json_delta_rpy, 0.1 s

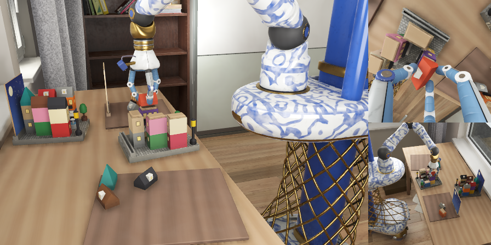R 462 -129 150, 0 0 -100, 9 -100 0, 36, tips 0 -35 147, 19 11 148, -19 11 147. Base. Camera 617 835 447, -26 -89 -37, -96 28 -1

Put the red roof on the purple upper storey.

{"arm": {"position": {"x": 0.4, "y": 0.6, "z": -1.2}, "rotation": {"roll": -0.9, "pitch": -0.1, "yaw": -0.1}, "grip": 0.15}}
